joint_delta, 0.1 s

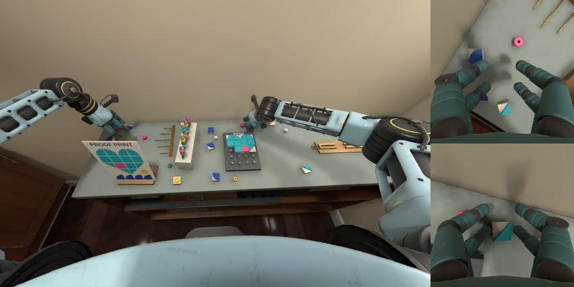R joints 74 44 -96 90 46 -58 136, 608 -218 29, 53 -7 -85, 22 -95 21, 34, tips 19 -25 131, 19 25 131, -19 25 131, -19 -25 131. L joints 80 65 -88 81 -85 70 -128, 544 374 90, 15 -19 -97, -79 -61 0, 36, tips 19 26 131, 19 -26 131, -19 -26 131, -19 26 131. Torso joints 735. Base. Head -3 56. Camera 125 -3 573, 55 -3 -83, -5 -100 0

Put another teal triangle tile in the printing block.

R500502500503501500497492t500504500i500496500m500496500r500503501 L500500500500500500500499t500500500i500500500m500500500r500499499 B500500500
